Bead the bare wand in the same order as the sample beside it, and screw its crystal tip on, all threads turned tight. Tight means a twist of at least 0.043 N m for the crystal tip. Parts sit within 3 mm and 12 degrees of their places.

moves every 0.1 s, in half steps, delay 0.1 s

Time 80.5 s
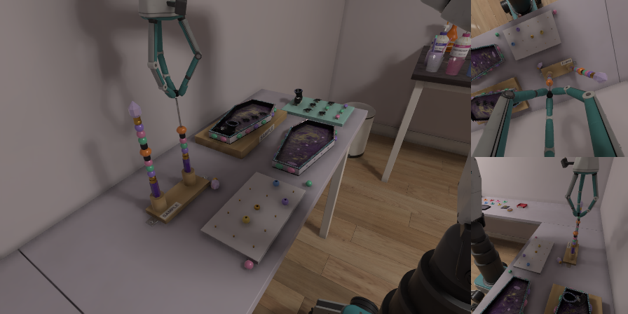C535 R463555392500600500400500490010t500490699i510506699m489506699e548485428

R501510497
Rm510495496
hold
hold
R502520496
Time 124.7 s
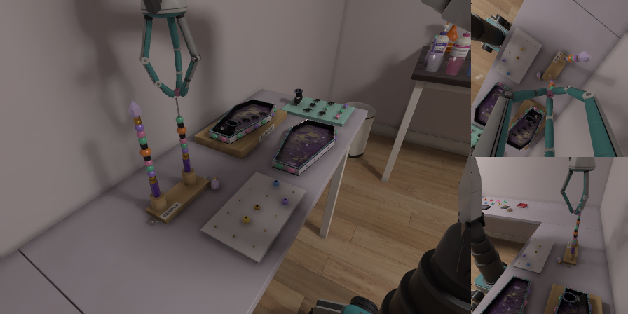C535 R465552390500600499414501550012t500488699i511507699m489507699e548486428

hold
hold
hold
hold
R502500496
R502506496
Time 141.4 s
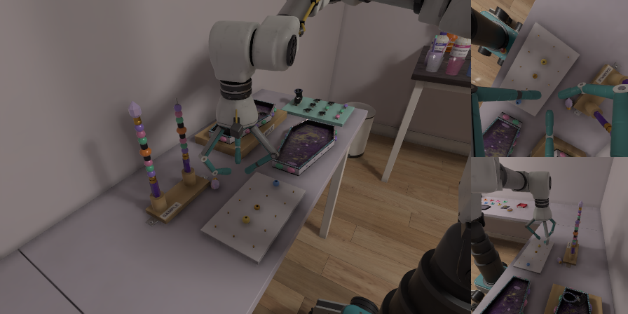C535 R498602372500600501414499550033t500478667i519511667m479512668e555506440

R549582469t500502499i498499499m502499499
R535568476t500504498i495497498m505497498e499546503
R522546485t500501500i499500500m501500500e497526499
R512526492t500499501m501500501e501514502
hold
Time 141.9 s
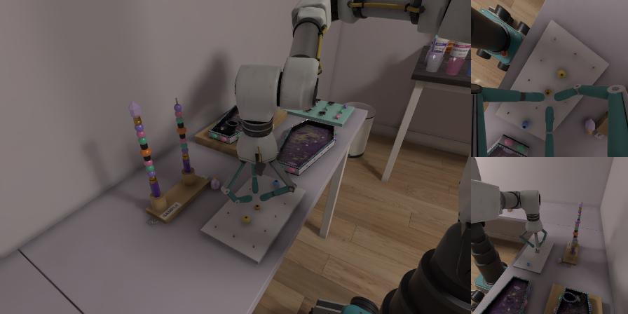C535 R507618367500600501414500550021t500484666i514508666m485509666e554516440

hold
hold
hold
R499500498
R499506498
R499510498
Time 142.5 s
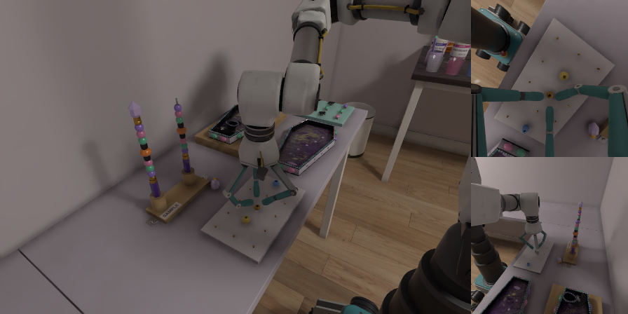C535 R507619367500600500414500550024t500482667i516509667m484509668e553517440

R501512497
R501514497
R501514497
R501514497
R501514497
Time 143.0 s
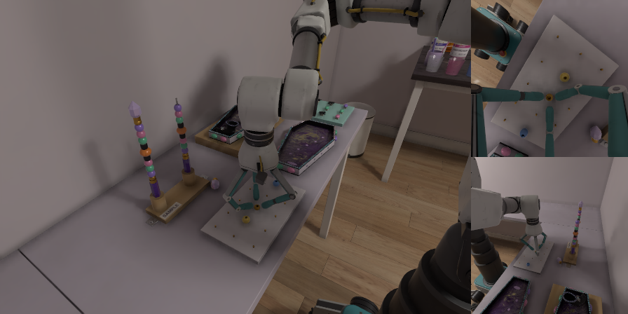C535 R507622367500600500414500550024t500482667i516509667m484509668e553519439

R501514497
R501514497
R500514500
R500514500
R502512499
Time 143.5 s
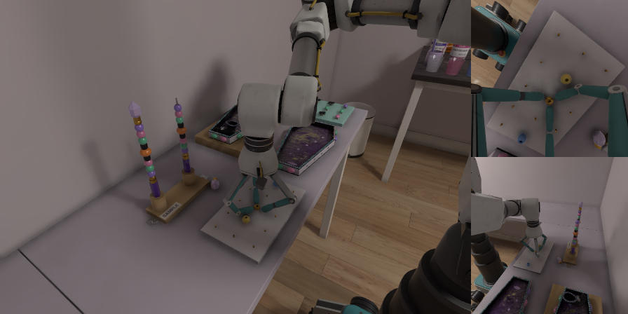C535 R507625367500600500414500550024t500482667i516509667m484509668e553521439

R501498497
R499496498
Rt500499502m499499500
R499498498500500500500
hold
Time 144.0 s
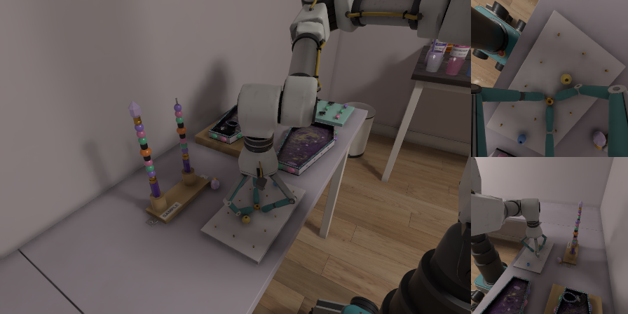C535 R507625367500600500414500550024t500482667i516509667m484509667e553521439

hold
Rt500504500i497498500m504499500
Rt500505500i496498500m504498500
Rt500505500i496498500m504498500
Rt500505500i496498500m504498500
R502498499500500500500t500505500i496497500m504498500
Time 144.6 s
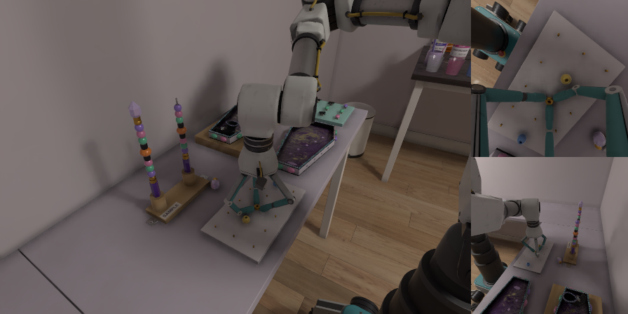C535 R507625367500600500414500550015t500486667i512507667m488507667e553521439

Ri496497500m504498500
Rt500501499i499499499m502499499
Rt500503497i496498497m504497497
Rt500504497i495497496m505497496
Rt500505498i494497497m505497497
R501496497
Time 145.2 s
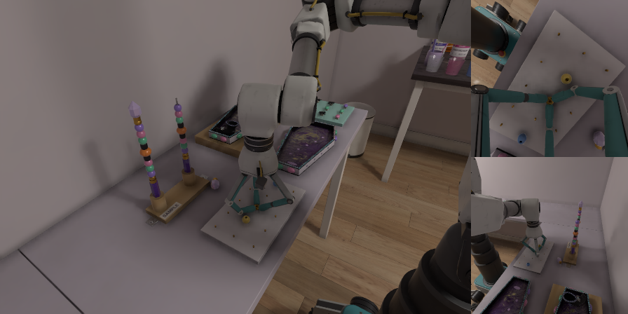C535 R507625367500600500414500550009t500489666i510506667m490505667e553521439

R501488497
R497474499t500503498
R489446502i494496497m506497497
R478420510
R459400521
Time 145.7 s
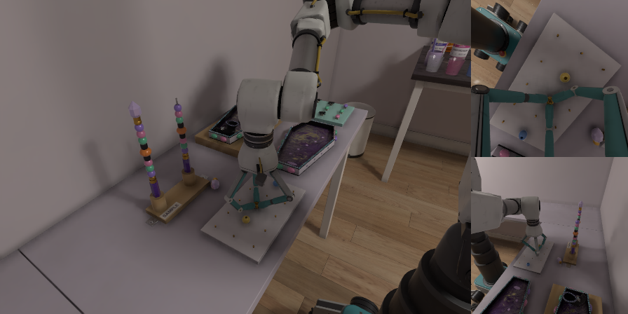C535 R507622367500600500414500550009t500490666i510506667m490505667e554520440

R441388530e507426500
R427384538
R420382542
R417384545
R417384545
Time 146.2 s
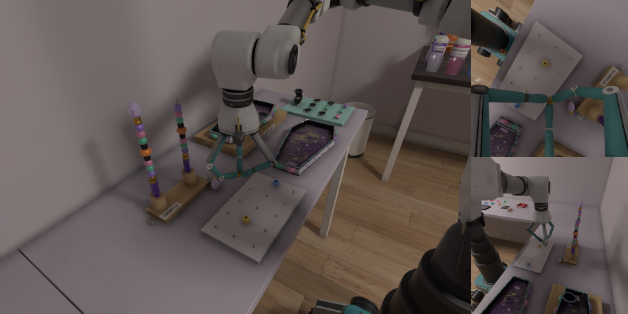C535 R496602373500600500414500550009t500490666i510506667m490505667e555506440

R415384546
R415384546e487448477
R416384547
R418384546
R421388547
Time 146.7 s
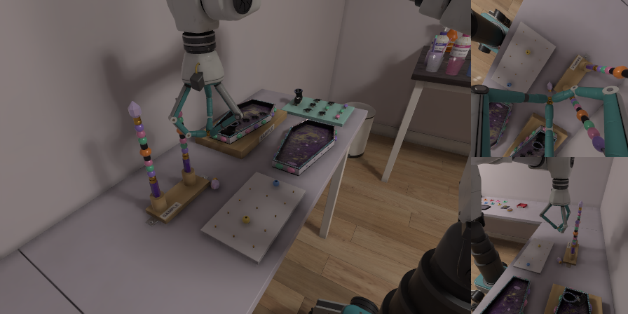C535 R479579383500600500414500550009t500490666i510506667m490505667e553496436

R424394544
R437412535t500503499i494496496m506499497
R453432527
R473458514
hold
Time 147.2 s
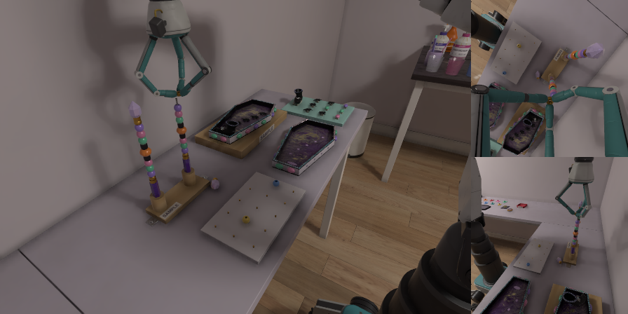C535 R465560391500600500414500550009t500490667i510506667m491506667e548490430

hold
hold
hold
hold
R501500497
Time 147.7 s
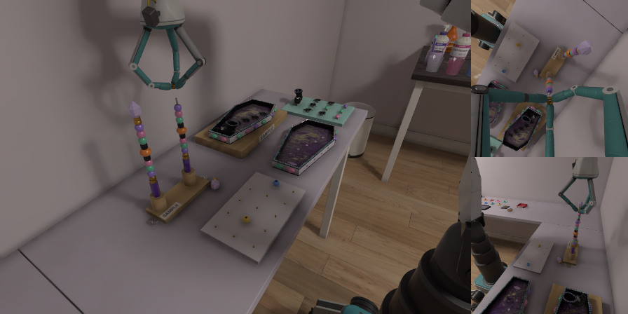C535 R463558392500600500414500550009t500490667i510506667m491506667e547489429

R501504497
R501510497
R502512496
R503514498
R503514498t500503499i493498496m505497497
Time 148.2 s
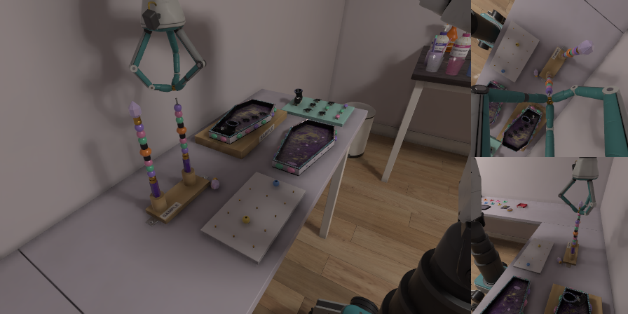C535 R463559392500600500414500550009t500490667i510506667m491506667e547490429

R502514496e501504502
R501514497
R499514496
R501512497
R501512497
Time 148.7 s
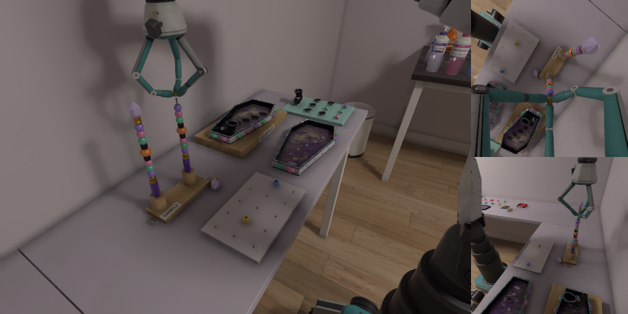C535 R463562392500600500414500550009t500490667i509506667m490506667e547491429

R501514497
R501512497
R501508497
hold
hold
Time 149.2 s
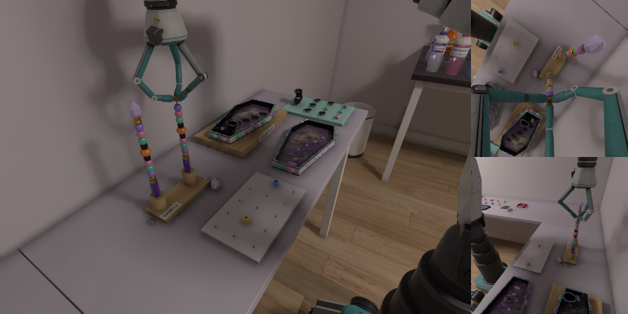C535 R463565392500600500414500550009t500490667i509506667m490506667e547492430

hold
R501508497
R502516496
R502518496
R501510497
